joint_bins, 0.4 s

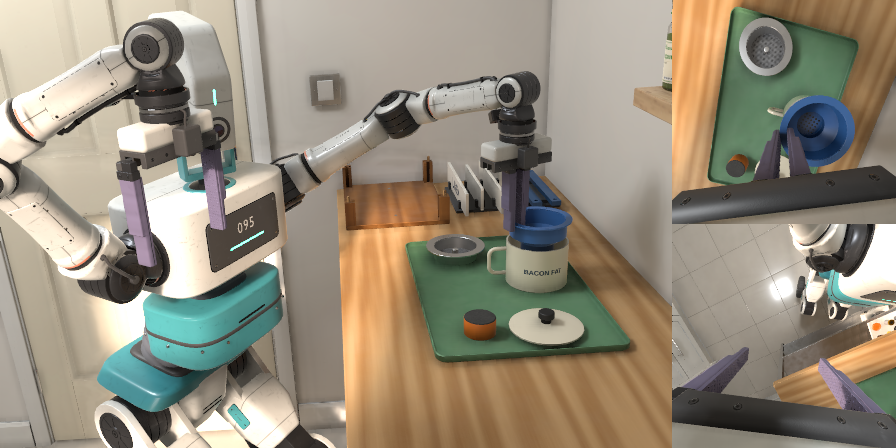R joints -1 142 37 84 -34 115 -153, 313 -311 304, 0 0 -100, 0 100 0, 128. L joints 125 29 -116 50 119 -103 -16, 567 303 142, 0 -1 -100, 56 83 -1, 12. Torso joints 195. Base. Camera 992 -942 658, -52 77 -36, 84 54 -7

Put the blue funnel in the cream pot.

128 128 128 129 128 127 128 255 121 139 126 152 124 145 138 0 129 128 128 128
